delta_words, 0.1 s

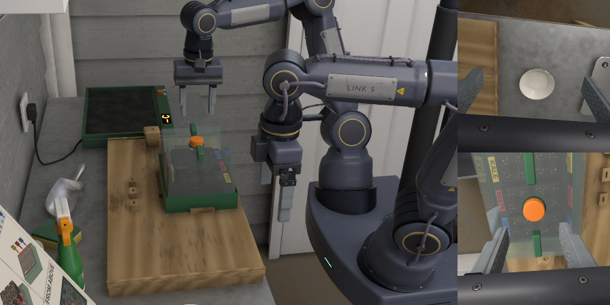R -55 564 1251, -1 100 0, -98 -1 -18, 56. L 100 534 833, 0 100 0, 20 0 -98, 110. Camera 822, 2 48 88, 100 -4 0

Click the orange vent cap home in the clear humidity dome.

R up 19 tipaway 0 L right 0
